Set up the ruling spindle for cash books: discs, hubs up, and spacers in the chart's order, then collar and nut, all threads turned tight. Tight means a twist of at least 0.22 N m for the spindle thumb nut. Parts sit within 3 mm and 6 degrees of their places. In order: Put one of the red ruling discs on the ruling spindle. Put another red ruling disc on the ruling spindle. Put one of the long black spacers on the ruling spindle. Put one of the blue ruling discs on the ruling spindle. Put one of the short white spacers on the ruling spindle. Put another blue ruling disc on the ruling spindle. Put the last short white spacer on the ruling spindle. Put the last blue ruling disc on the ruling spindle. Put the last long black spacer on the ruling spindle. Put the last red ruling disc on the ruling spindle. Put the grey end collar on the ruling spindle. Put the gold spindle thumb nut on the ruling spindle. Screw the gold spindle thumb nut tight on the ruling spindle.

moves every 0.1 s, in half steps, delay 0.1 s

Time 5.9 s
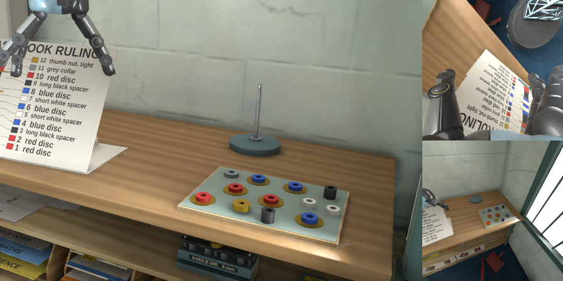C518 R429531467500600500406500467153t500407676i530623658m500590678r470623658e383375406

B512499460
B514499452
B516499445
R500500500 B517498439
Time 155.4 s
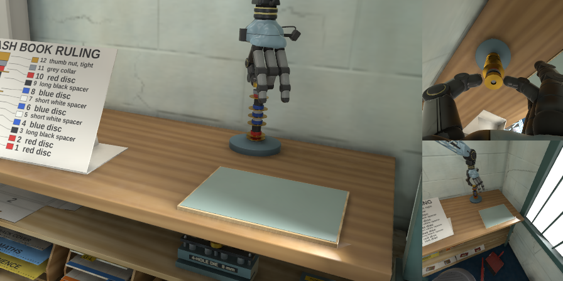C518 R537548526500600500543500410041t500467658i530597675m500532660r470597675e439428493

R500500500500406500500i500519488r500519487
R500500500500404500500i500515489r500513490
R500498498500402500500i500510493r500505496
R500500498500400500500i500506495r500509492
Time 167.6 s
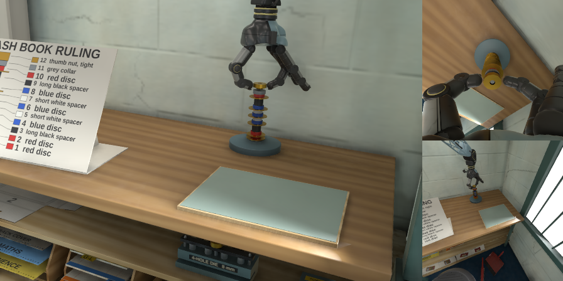C518 R537549526500600500594500533041t500467658i530624657m500531660r470620661e446425480

Rt500505500m500495500
R500500500m500495500
R500500500500504500500t500499500m500499500
R500500500500508500500t500500499i500497503m500496498r500503497
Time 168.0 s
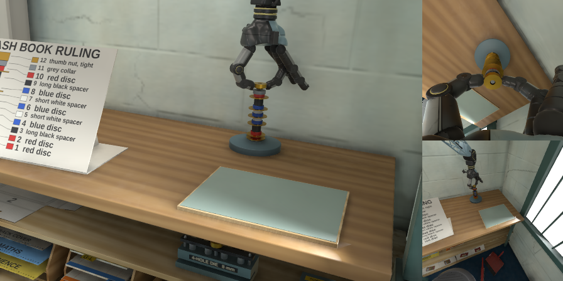C518 R537549526500600500593500537032t500471658i530624657m500527661r470620661e446425480

R500500500500526500500t500503498i500494505m500493497r500499501
R500500500500552500500t500504498i500493506m500491496r500495504
R500498500500576500500t500505498i500492506m500491496r500493505
R498498500500592500500t500505498i500492506r500493505
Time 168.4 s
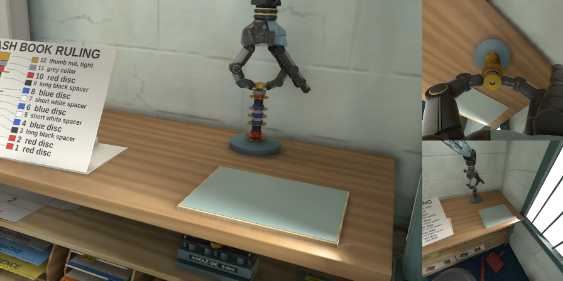C518 R537549526500600500600500505031t500471657i530617663m500525660r470615665e445426483

R498498500502598500500i500492506m500491497r500493505
R498498502502600500500t500505498i500492505r500492505
R498498500500600500500i500492505
R498498502500600500500i500492505
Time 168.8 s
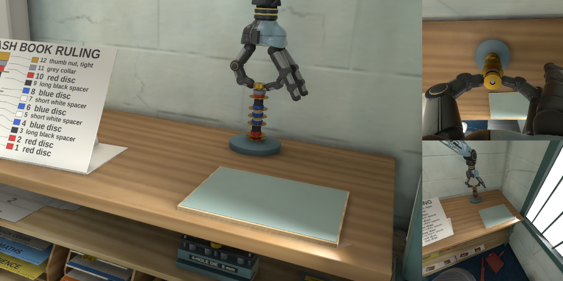C518 R537549526500600500585500447031t500472657i530609669m500526660r470607671e442426487

R498498502500600500500i500492505r500496502
R498498502500600500500i500492504r500496502
R498500502500598500500i500494503r500496502
R498500502500598500500i500496502r500496502
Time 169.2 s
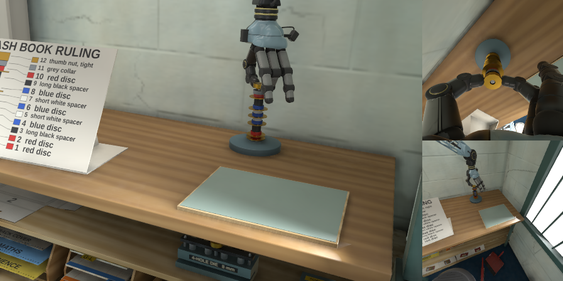C518 R537549526500600500530500405031t500472658i530599674m500526660r470602673e439428493

R498498502500596500500i500496502r500496502
R497498503500596500500
R497498503500594500500
R497500503500594500500r500498501
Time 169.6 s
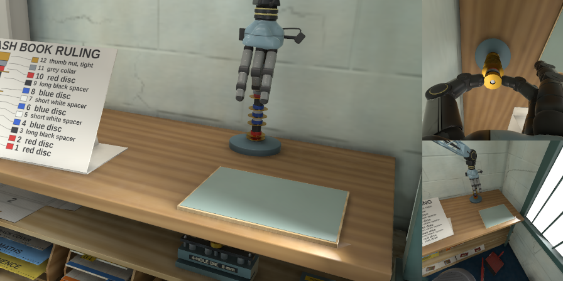C518 R537549526500600500463500407031t500472658i530595676m500526660r470598675e436431499

R497500503500582500500
R497498503500550498500
R499498504500518500500
R499498504500502500500
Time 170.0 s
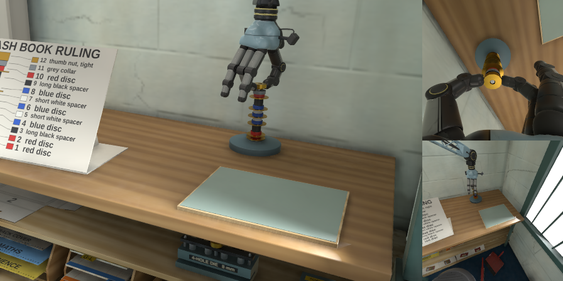C518 R537549526500600500425500434031t500472658i530595677m500526660r470596676e434433503

hold
hold
R500500500500500500500
hold
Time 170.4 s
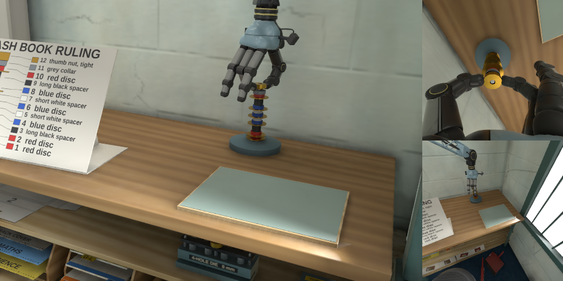C518 R537549526500600500424500435031t500472657i530595677m500526660r470596676e434434503

hold
hold
R500500500500500500500
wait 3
R497498503500498500500t500504499m500492497
R497498505500494498500t500501500m500497499
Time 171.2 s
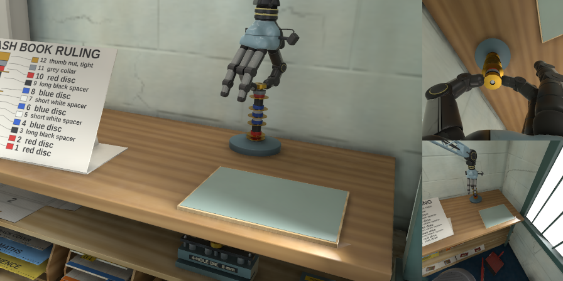C518 R537549526500600500424500435031t500472657i530595677m500525660r470596676e434434503

R497498505500484498500t500499500m500500501
R499498504500472500500m500501500
R500500502500446500500t500499500
R500500500500420500500t500499499m500501499
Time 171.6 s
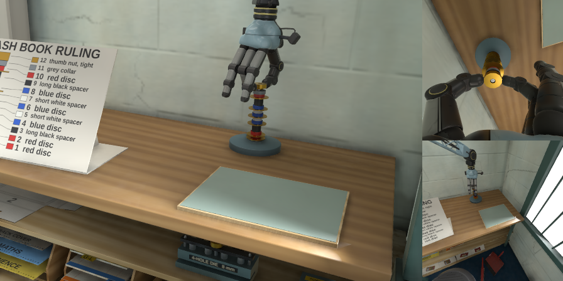C518 R537549526500600500434500425034t500471658i530595677m500527661r470596676e434433503

R500498500500406500500t500497500m500502500
R500500498500404500500t500496500m500503499
R502502500500404500500
R500500498500404498500
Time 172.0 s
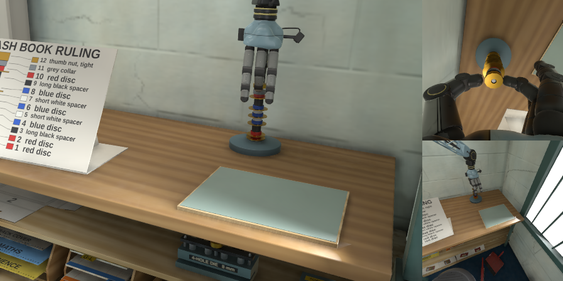C518 R537549526500600500493500400039t500468657i530595677m500530660r470596676e437430498

R500498500500404498500i500512493r500512494
R498498498500404500500i500517491r500517490
R500500500500404500500i500520488r500516490
R500500498500402500500i500517488r500511492
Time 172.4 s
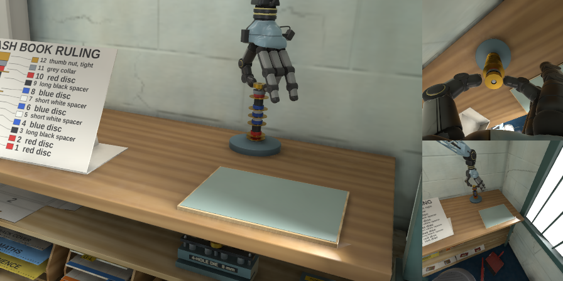C518 R537549526500600500558500418042t500467657i530608670m500531660r470609669e440428492

R500500500500400500500i500513490r500512491
R500498500500400500500r500510492
R500500498500400500500i500505496r500507494
R498500498500400500500
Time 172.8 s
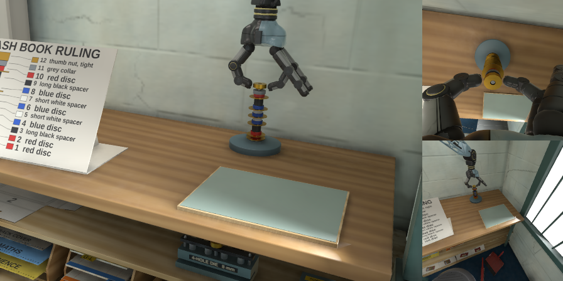C518 R537549527500600500597500475042t500467658i530623658m500531660r470622659e443426486

R498500498500412500500
R500500500500430500500t500501500r500501499
R500500500500454500500t500505500m500496500
R500500500500478500500t500506500m500495500
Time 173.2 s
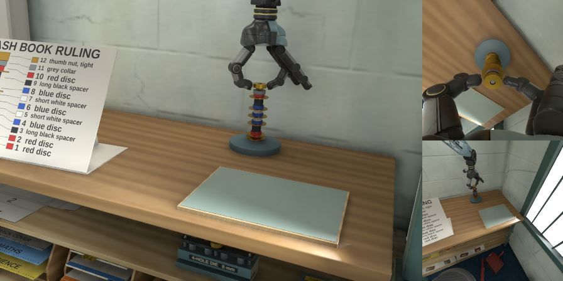C518 R537549526500600500595500532041t500467658i530625657m500531660r470624657e446425480

Rm500495500
R500500500500502500500t500503500m500495500
R500500500500506500500t500499500m500499500
R500500500500508500500t500501499i500498502m500496498r500496503
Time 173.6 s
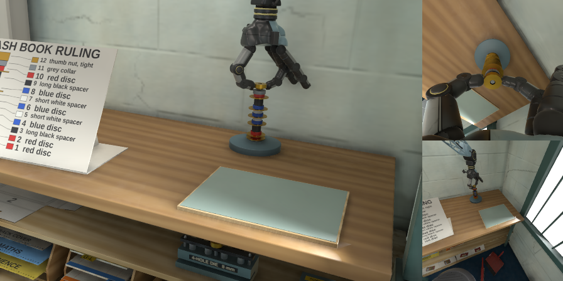C518 R537549526500600500593500537032t500471658i530625657m500527660r470624657e446425479

R500500500500526500500t500503498i500493506m500493496r500493506
R500500500500552500500i500491508m500492496r500492506
R498500500500576500500t500505498i500491507m500491497r500492506
R498498500500592500500i500492506r500492506
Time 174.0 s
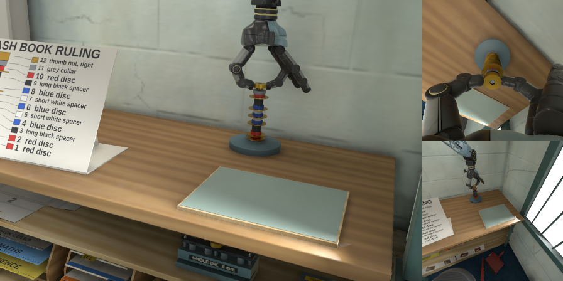C518 R537549526500600500599500513031t500472657i530618663m500525659r470617663e445425481

R498498502500598500500i500493505r500492505
R498498502500600500500r500492505
R498500502500600500500r500492505
R498500502500600500500i500501499r500492505
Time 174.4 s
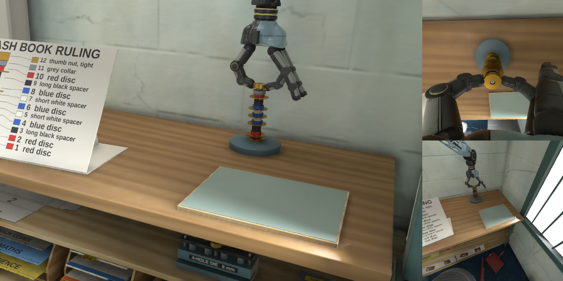C518 R537549526500600500585500447030t500472657i530607671m500525660r470607669e442426487

R498498502500600500500r500492505
R498498502500600500500r500492504
R498500502500598500500
R498500502500596500500
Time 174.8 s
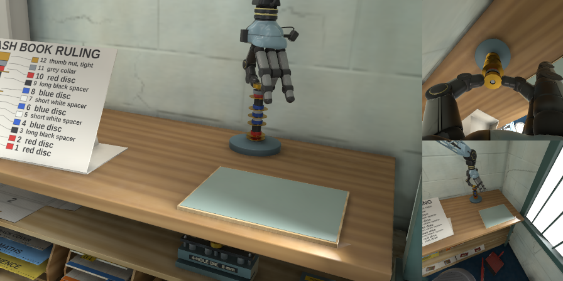C518 R537549526500600500530500404030t500472657i530603673m500526660r470598675e439428493

R497500503500596500500r500497501
R499500504500596500500
R499498504500596500500
R497500503500594500500
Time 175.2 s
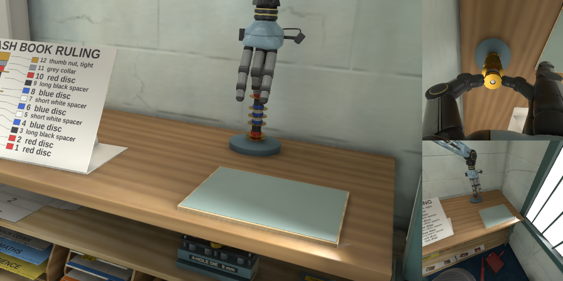C518 R537549526500600500463500407030t500472657i530603673m500526660r470594676e436431499

R497500503500582500500
R499498504500548498500
R499498504500518498500
hold
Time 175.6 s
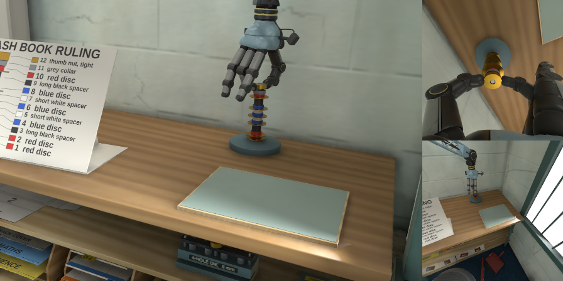C518 R537549526500600500425500434030t500472657i530603673m500526660r470594676e434434503

R499500504500500500500
hold
hold
R500500500500500500500
hold
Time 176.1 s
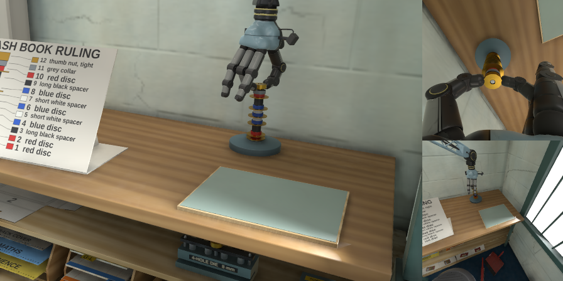C518 R537549526500600500424500435030t500472657i530603673m500525660r470594676e434434503

hold
hold
R500500500500500500500
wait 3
R499500504500498500500t500503499i500504497m500493498
R497498505500494500500t500501499i500502499m500497499
R497498503500484500500t500499500i500501500m500500501
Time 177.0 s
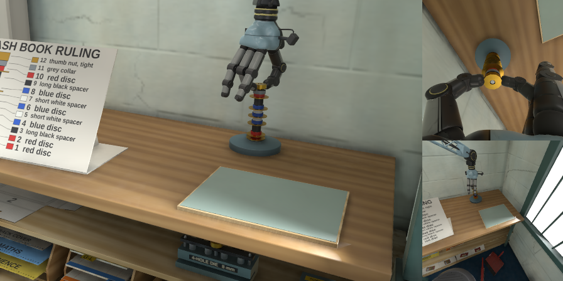C518 R537549526500600500424500435030t500472657i530603674m500526660r470594676e434434503

R499500504500472500500m500501500
R500500502500444500500t500499500
R500500500500420498500t500499500i500499500m500501499
R500498498500406498500t500497500i500502499m500502499r500504498
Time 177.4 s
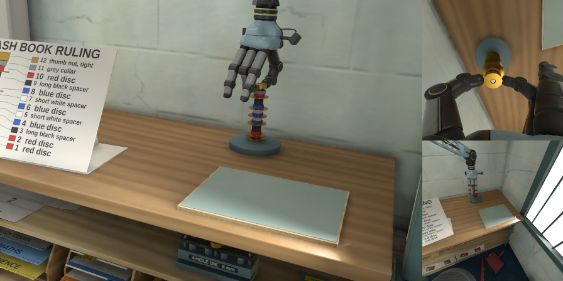C518 R537549526500600500439500420034t500471657i530603673m500528660r470594676e435433502

R500498498500404500500t500496500i500503498m500503499
R500500500500404500500
R500500500500404500500m500501500
R500498500500404500500i500508495r500509495
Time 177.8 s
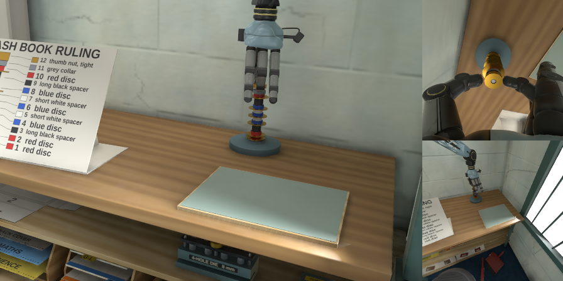C518 R537549526500600500502500400040t500468657i530603673m500531659r470598675e437429496

R500500498500404500500t500499501i500511493r500518490
R500502500500404500500i500517488r500519488
R500500498500402500500i500510492m500500501r500516489
R500498500500400500500r500510492
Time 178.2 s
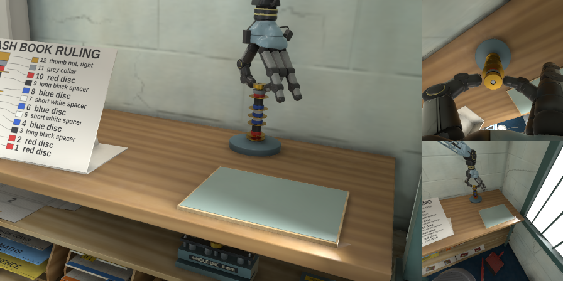C518 R537549526500600500565500424041t500467658i530611668m500531659r470613666e441427490

R500498500500400500500i500505496r500507495
R498500500500400500500i500507495
R498500500500400500500r500502498
R500500498500412500500i500505496
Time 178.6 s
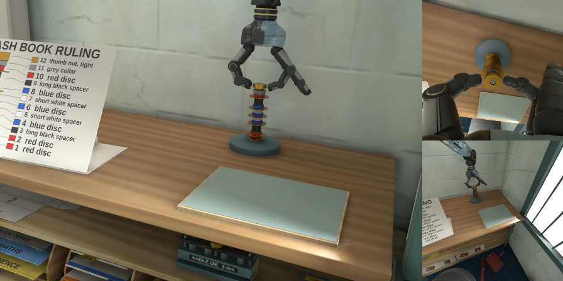C518 R537549527500600500599500484042t500466658i530616665m500531660r470624658e444426484

R500500498500430500500t500501500i500506494
R500500500500454500500t500505500m500496500
R500500500500478500500t500506500m500495500
Rm500495500
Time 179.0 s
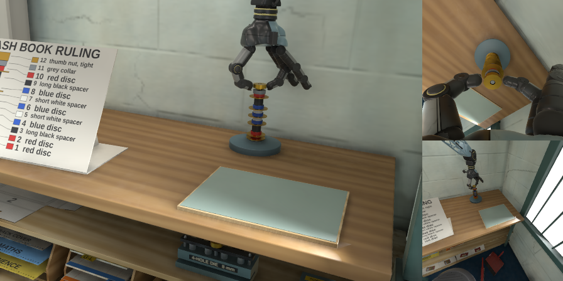C518 R537549526500600500594500535040t500468658i530620661m500530660r470624657e446425479

R500500500500502500500t500504500m500495500
R500500500500506500500t500500499i500505496m500497498r500499501
R500500500500508500500t500502498i500502498m500494497r500495504
R500500500500526500500t500503498i500497502m500491496r500493506
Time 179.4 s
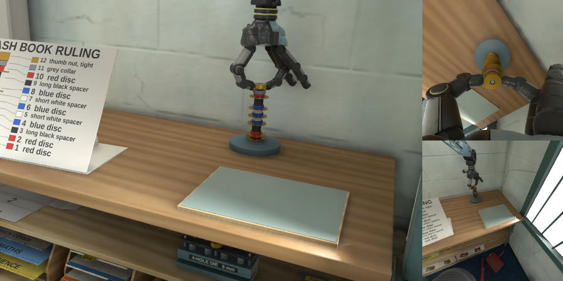C518 R537549526500600500593500536033t500471658i530620662m500527661r470624657e446425479

R498500500500552500500t500504498i500493506m500492497r500492506
R498500500500576500500t500505498i500494505m500491497r500492506
R498500500500592500500i500496503r500492506
R498498500500598500500i500496503r500492505
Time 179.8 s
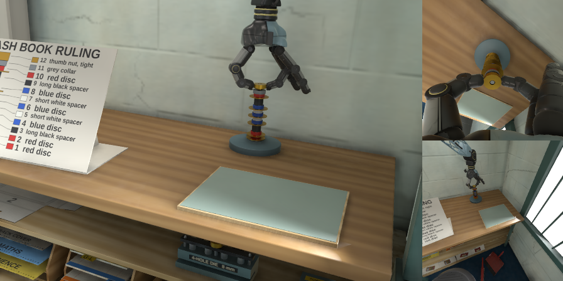C518 R537549526500600500600500505031t500471657i530613667m500525660r470616664e445426482

R498498500500600500500i500497502r500492505
R498500502500600500500r500492505
R498498502502602500500r500492505
R498498502502602500500i500499500r500492504
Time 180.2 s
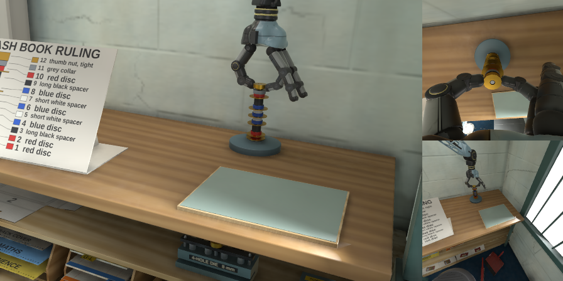C518 R537549526500600500574500433031t500472657i530608670m500526660r470605671e441428490

R498498502500600500500i500499501r500491504
R498500502500598500500i500497501
R497500503500598500500i500496502r500496502
R497500503500596500500
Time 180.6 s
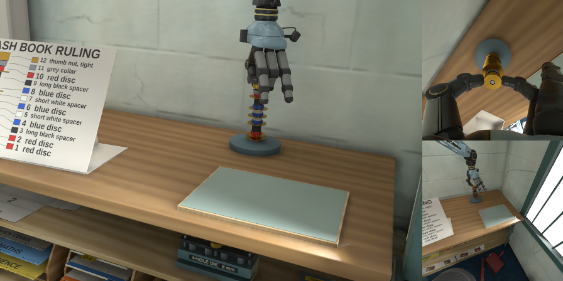C518 R537549526500600500522500402031t500472657i530607671m500526660r470596675e439429494

R497500503500596500500i500495503
R497498503500596500500
R497498503500596500500
R497500503500582500500
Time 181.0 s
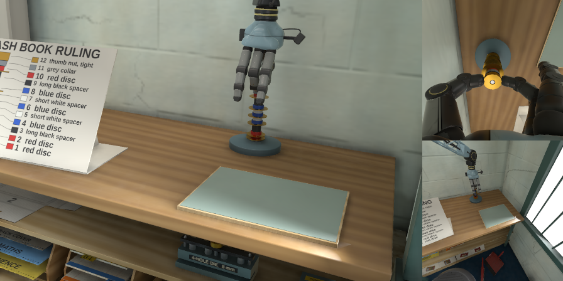C518 R537549526500600500455500410031t500472657i530601674m500526660r470595676e436432500

R497498503500550500500
hold
hold
R499498504500500500500
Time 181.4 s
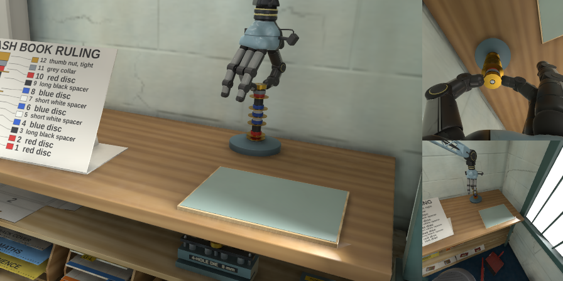C518 R537549526500600500425500434031t500472657i530600675m500525660r470595676e434433503

hold
hold
R500500500500500500500
hold
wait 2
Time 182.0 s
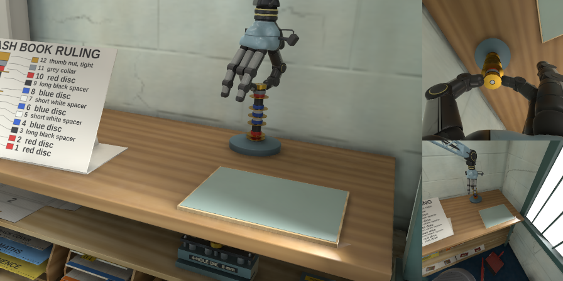C518 R537549526499600500424500435030t500472657i530600675m500525660r470595676e434434503

Rt500504499
R499498504500498500500t500502499m500496498
R499498506500494498500t500499500m500499500
R499498506500486498500m500501500
R497498503500472500500t500499500
R500500502500446500500t500499500m500500499
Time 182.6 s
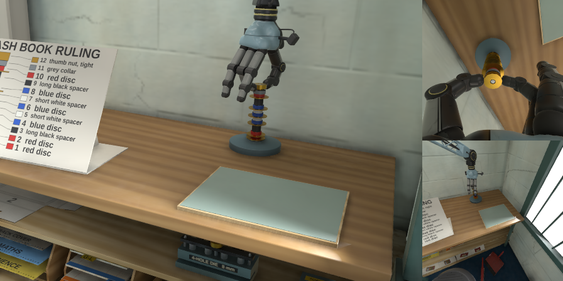C518 R537549526500600500427500432033t500471657i530600675m500527661r470595676e434433503

R500500498500420500500t500498500m500501500
R500500498500406500500t500496500m500503500
R502500498500404500500m500502499
R500500500500404500500i500502499r500502499
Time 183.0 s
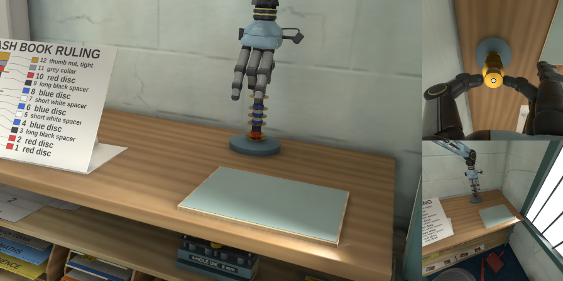C518 R537549526500600500468500405037t500469657i530600675m500529661r470594676e436431499

R500498498500404498500i500506497r500507497
R498498500500404500500i500509495r500511495
R500500498500404500500i500512492r500516491
R500502500500404500500t500500501i500513490r500516490
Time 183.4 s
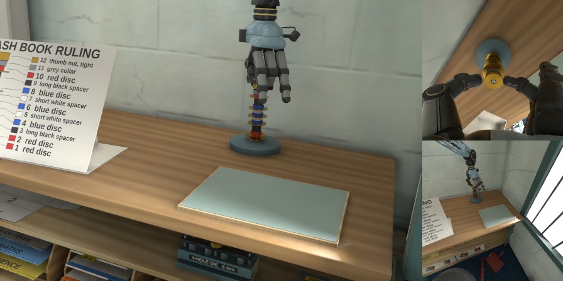C518 R537549526500600500535500406041t500467657i530605672m500531660r470601673e439428493

R500500498500402500500i500513490r500515489
R500498500500400500500i500511491r500512491
R500498500500400500500i500507494r500508493
R500500498500400500500r500505496
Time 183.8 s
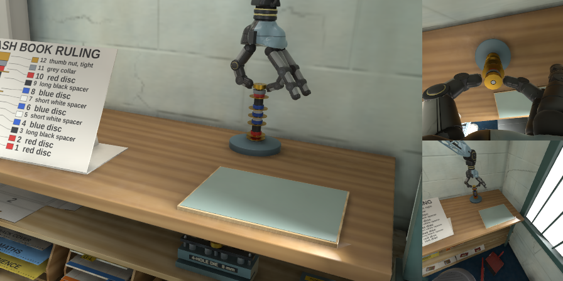C518 R537549527500600500587500451041t500467658i530620661m500531660r470619661e442427487

R498500498500400500500i500502498
R500500498500412500500r500502499
R500500500500430500500t500501500i500501499
R500500502500454500500t500504500m500497501
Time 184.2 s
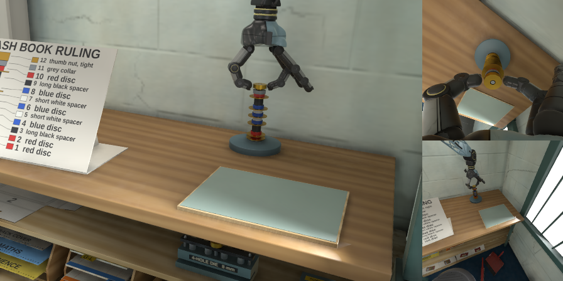C518 R537549526500600500599500517041t500467658i530624657m500531660r470624657e445426481

R500500500500478500500t500505500m500496501
Rt500505500m500495500
R500500500500502500500m500495500
R500500500500506500500t500500499i500499501m500498498
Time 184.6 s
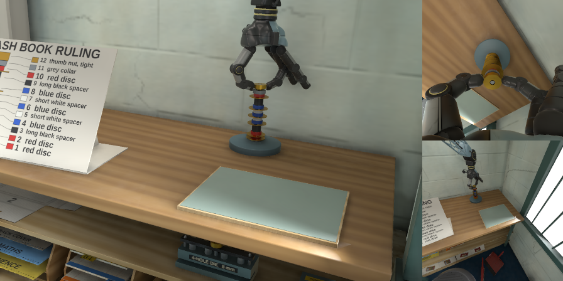C518 R537549526500600500593500538034t500471658i530624657m500528660r470625657e447426479

R500500500500508500500t500501498i500495504m500495497r500497503
R500500500500526500500t500504497i500493506m500492496r500493506
R500500500500552500500t500504498i500492506r500492506
R498498500500576500500t500505499i500492506m500492498r500492506
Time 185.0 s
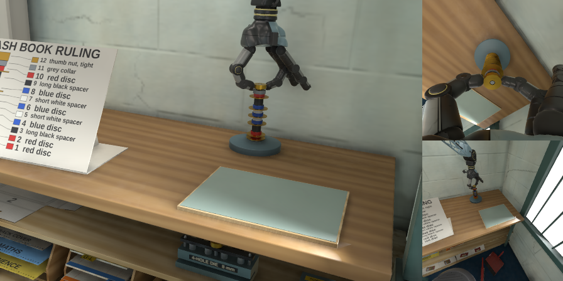C518 R537549526500600500595500530032t500471657i530620660m500526659r470622659e446426480

R498498500500590500500i500492506r500492506
R498498500500598500500i500492505r500492505
R498500500500600500500i500492505m500491497r500492505
R498500502500600500500i500492505r500492505
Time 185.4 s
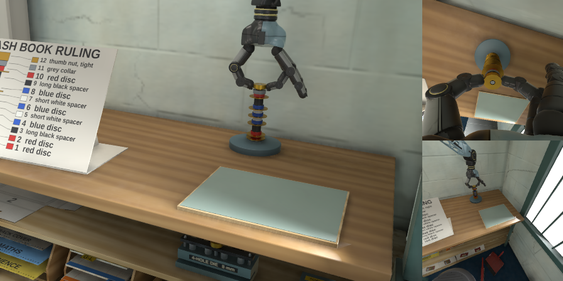C518 R537549526500600500596500471031t500472657i530611667m500526660r470612667e443426486

R498500502502600500500i500492505r500492505
R498500502502600500500i500492504r500492505
R498500502500600500500i500491504r500493504
R498500502500600500500
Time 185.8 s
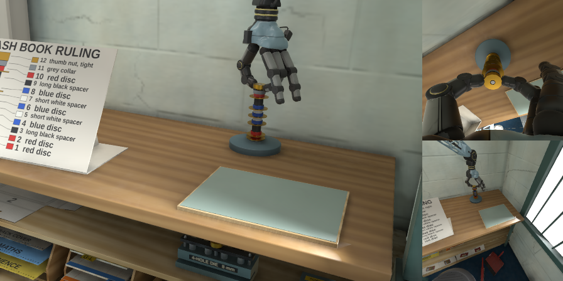C518 R537549526500600501554501416031t500472657i530601673m500526660r470602673e440428491

R498500502500598500500
R497500503500596500500
R497500503500594500500
R497500503500594500500
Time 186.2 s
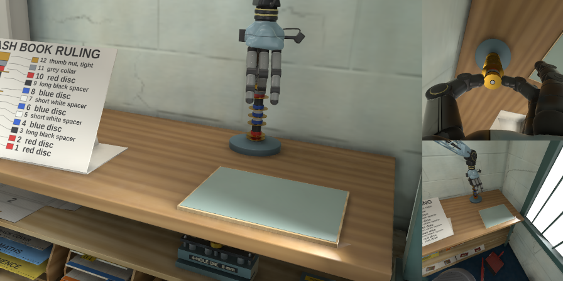C518 R537549526500600500487500401031t500472658i530595675m500526660r470598675e437430497

R497500503500594500500
R497500503500582500500
R497500503500550500500
hold
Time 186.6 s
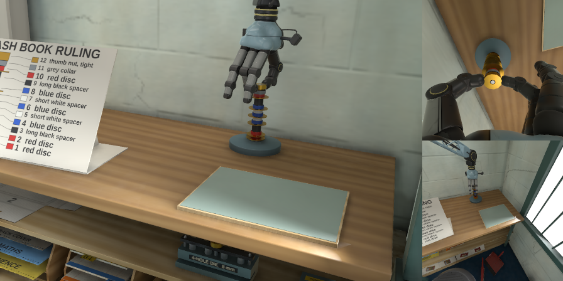C518 R537549526500600500430500428031t500472658i530595676m500526660r470598675e434433502

R497500503500502500500
hold
hold
R500500500500500500500
hold
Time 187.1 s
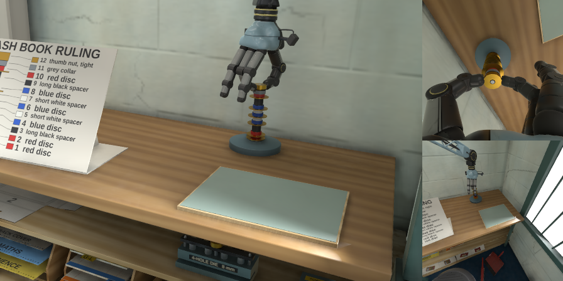C518 R537549526500600500424500435030t500472658i530595676m500525660r470598675e434433503

hold
hold
R500500500500500500500
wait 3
R499500504500498500500m500493497
R497500505500494500500t500501499m500497499
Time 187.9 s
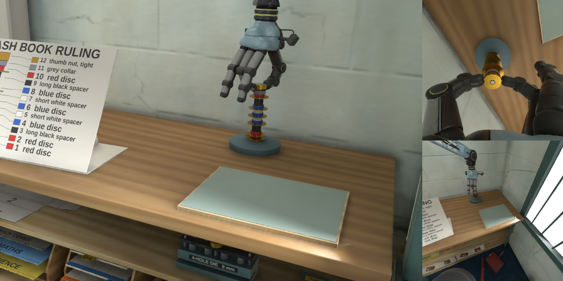C518 R537549526500600500424500435030t500472658i530595676m500526660r470598675e434433503

R497500505500486500500t500499500m500500501
R497500503500472500500m500501500
R500500502498446500500t500499500
R500500500498420498500t500499500m500501499
